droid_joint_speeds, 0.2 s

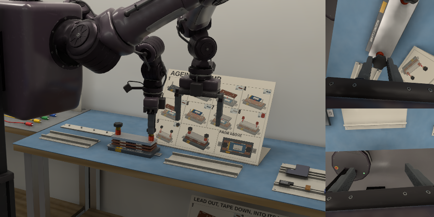R joints -31 127 28 122 -65 22 127, 410 -297 202, 0 0 -100, 31 -95 0, 110. L joints 99 -3 -115 73 -68 16 109, 500 -51 93, 0 0 -100, 84 54 0, 31. Torso joints 730. Base. Camera -566 -924 549, 76 59 -27, 62 -78 4

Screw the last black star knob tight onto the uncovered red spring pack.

[-0.01, 0.01, 0.00, 0.00, 0.00, 0.00, 0.00, 0.00, 0.25, -0.10, -0.38, 0.12, 0.39, 0.30, -1.95, 0.79, 0.001, 0.000, 0.000, 0.00]
